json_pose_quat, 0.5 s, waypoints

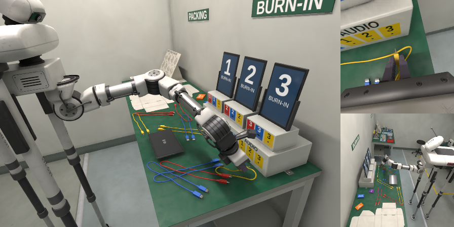R 815 -347 42, 49 0 -87, 0 -100 0, 11. Base. Camera 457 -784 546, 22 87 -45, 95 -29 -10
{"arm": {"position": [0.815, -0.347, 0.042], "rotation": [0.002, -0.967, -0.001, -0.256], "gripper": 0.011}, "base": [0.000, 0.000, 0.000]}

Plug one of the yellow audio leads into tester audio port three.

{"arm": {"position": [0.839, -0.348, 0.049], "rotation": [0.000, -0.968, -0.001, -0.252], "gripper": 0.000}}
